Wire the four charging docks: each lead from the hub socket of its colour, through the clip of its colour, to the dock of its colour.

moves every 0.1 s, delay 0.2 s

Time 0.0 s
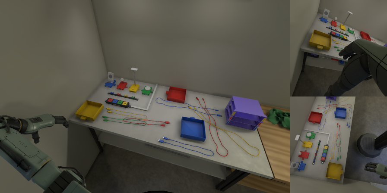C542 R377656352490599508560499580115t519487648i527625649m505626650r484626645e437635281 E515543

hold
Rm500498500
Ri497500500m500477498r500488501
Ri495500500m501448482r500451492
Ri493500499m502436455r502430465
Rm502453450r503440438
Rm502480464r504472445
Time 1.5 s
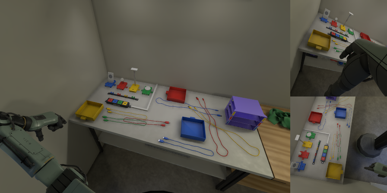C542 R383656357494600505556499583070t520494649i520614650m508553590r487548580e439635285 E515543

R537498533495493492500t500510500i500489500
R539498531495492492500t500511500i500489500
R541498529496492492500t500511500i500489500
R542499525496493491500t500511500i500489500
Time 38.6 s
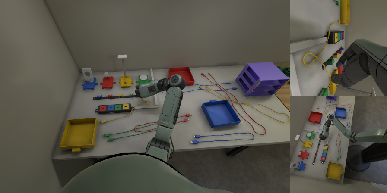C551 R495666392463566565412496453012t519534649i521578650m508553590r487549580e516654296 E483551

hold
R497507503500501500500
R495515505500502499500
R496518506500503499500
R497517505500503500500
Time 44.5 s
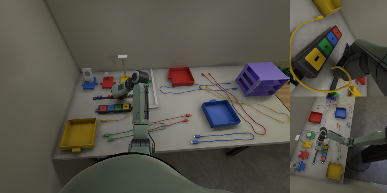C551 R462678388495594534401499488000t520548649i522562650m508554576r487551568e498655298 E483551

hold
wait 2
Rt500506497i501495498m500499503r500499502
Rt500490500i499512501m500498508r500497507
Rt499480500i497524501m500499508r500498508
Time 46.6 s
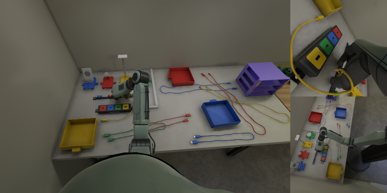C551 R463677388495594534401499488024t520526649i520586650m508552589r487549579e498654298 E483551

R500476496
R501470495
R501471495
R500477496
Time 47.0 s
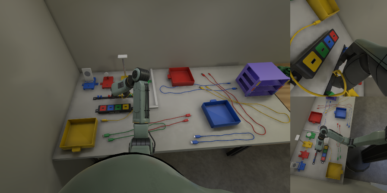C551 R463668386495594534401499488023t520527649i520586650m508552589r487549579e498653300 E483551

R499487499
R500496500
R500500500
hold
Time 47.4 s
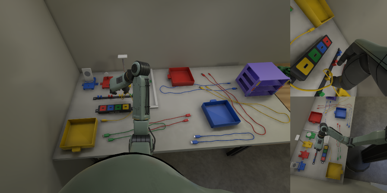C551 R463660385495594534401499488023t520527649i520586650m508552589r487549579e498652302 E483551

hold
hold
hold
hold
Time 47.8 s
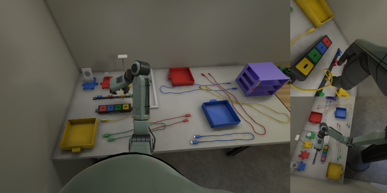C551 R463660385494594534401499488023t520527649i520586650m508552589r487549579e498652302 E483551

hold
R500492500t499503500i500497500
R500484500t500505500i501495500
R498478499500503500500t500505500
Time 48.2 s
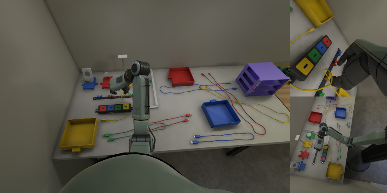C551 R463660385495594534401499488023t520527649i520586650m508552589r487549579e498651303 E483551

R496478495499507500500t500505500i500495500
R492485488499514500500t500501500i500498500
R489494482499520501500t500505499i500494499m500500498r500500499
R487499479498523501500t500502500i500498500m500501500r500500501
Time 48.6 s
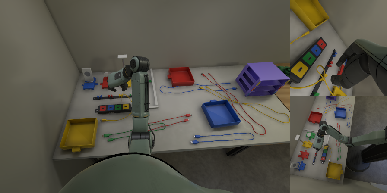C551 R462651383497594534400499496014t520533649i520580650m508552589r487549579e496651303 E483551

R487502478498523501500t500503499i500496499r500499500
R487505479499523501500t500499500i500501500r500500501
R487506479499524501500
R487507479499524501500
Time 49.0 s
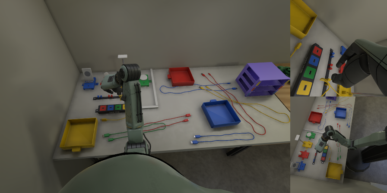C551 R457651374507595530405497531010t520536648i521576649m508553589r487548580e491658291 E483551

R487508479498523501500
R487510479498523501500
R487512479499524501500
R487513479500524501500
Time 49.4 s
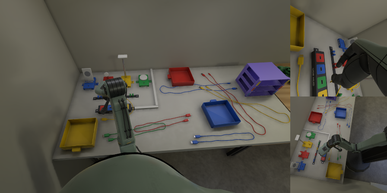C551 R452654364516596523423497564012t520534648i521578650m508553589r487549580e487663279 E483551

R488513479500523501500
R488516479499523501500
R489517480499523501500
R491516484500519501500
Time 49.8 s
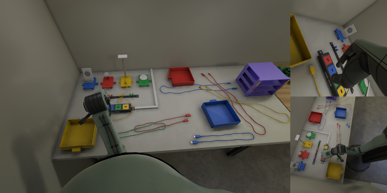C551 R446660354521596516451496587012t520534648i521578650m508553589r487549580e484666268 E483551

R493513488500514501500
R496507494499507501500
hold
R500500500500500500500
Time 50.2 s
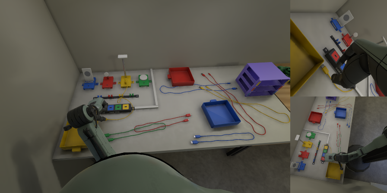C551 R443667347523597510476496597012t520534648i521578650m508553589r487549580e483666263 E483551

hold
hold
R499502501501500496500t500501500
R498504501502500492500t500500501i500501500
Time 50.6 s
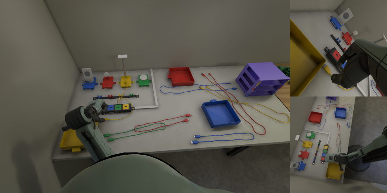C551 R443667347522597509476496597012t520534648i521578650m508553589r487549580e483666263 E483551

R496506501504499488500t500504499i500497499m500499499r500500498
R496507501505499485500t500501500i500501500m500499500r500500499
R496508500505499484500
R496508501505499484500t500503500i500499500m500500499
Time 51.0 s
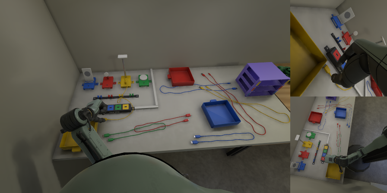C551 R442669348536592514475495597009t520536648i521576649m508553589r487549579e481666262 E483551

R496509501505499484500t501508498i501493498m500500496r500500497
R496509501505499485500t501510497i501491498
R497510500505499486500t499497501i499502501m499500502r500500501
R498511500504499489500t499495502
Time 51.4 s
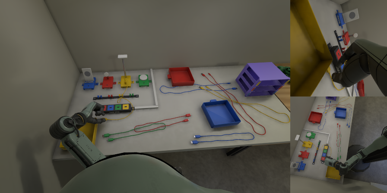C551 R441672348557579521473494596002t520541647i521573648m508552587r487549577e479666260 E483551

R499513500502500494500t500500501i500501501m500500501r500500501
R500514500t500498500i500501500m500500501r500500501
R500511500t500497500
R500508500i500501501
